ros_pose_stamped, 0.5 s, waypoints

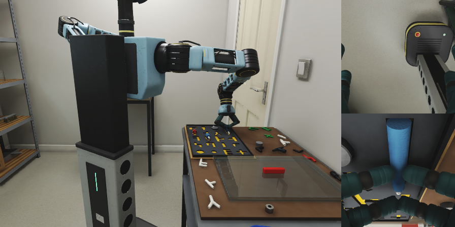R 405 -345 31, -38 -23 -90, 52 -85 0, 6, tips 19 -10 109, 19 12 109, -19 7 108, -19 -6 108. L 368 299 254, 0 0 -100, 0 -100 0, 112, tips 19 66 131, 19 -66 131, -19 -66 131, -19 66 131. Base. Camera -645 -620 430, 83 49 -29, 51 -86 1
right_pose: {position: {x: 0.4055, y: -0.3447, z: 0.0308}, orientation: {x: 0.938, y: 0.265, z: -0.218, w: 0.059}}
right_gripper: {position: 0.0058}
right_thumb: {thumb_x: 0.0186, thumb_y: -0.0103, thumb_z: 0.1085}
right_index: {index_x: 0.0186, index_y: 0.0117, index_z: 0.1088}
right_middle: {middle_x: -0.0186, middle_y: 0.0065, middle_z: 0.1079}
right_ring: {ring_x: -0.0186, ring_y: -0.0064, ring_z: 0.1077}
left_pose: {position: {x: 0.3683, y: 0.2994, z: 0.2538}, orientation: {x: 1.000, y: 0.000, z: -0.001, w: 0.001}}
left_gripper: {position: 0.1117}
left_thumb: {thumb_x: 0.0186, thumb_y: 0.0661, thumb_z: 0.1310}
left_index: {index_x: 0.0186, index_y: -0.0661, index_z: 0.1310}
left_middle: {middle_x: -0.0186, middle_y: -0.0661, middle_z: 0.1310}
left_ring: {ring_x: -0.0186, ring_y: 0.0661, ring_z: 0.1310}
base: {forward: 0.0000, left: 0.0000, turn_left: 0.000}

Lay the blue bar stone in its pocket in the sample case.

right_pose: {position: {x: 0.4056, y: -0.3452, z: 0.0329}, orientation: {x: 0.938, y: 0.266, z: -0.214, w: 0.060}}
right_gripper: {position: 0.0210}
right_thumb: {thumb_x: 0.0186, thumb_y: -0.0188, thumb_z: 0.1090}
right_index: {index_x: 0.0186, index_y: 0.0208, index_z: 0.1088}
right_middle: {middle_x: -0.0186, middle_y: 0.0171, middle_z: 0.1083}
right_ring: {ring_x: -0.0186, ring_y: -0.0173, ring_z: 0.1084}
left_pose: {position: {x: 0.3683, y: 0.2990, z: 0.2539}, orientation: {x: 1.000, y: 0.000, z: 0.000, w: 0.001}}
base: {forward: 0.0003, left: 0.0004, turn_left: 0.000}
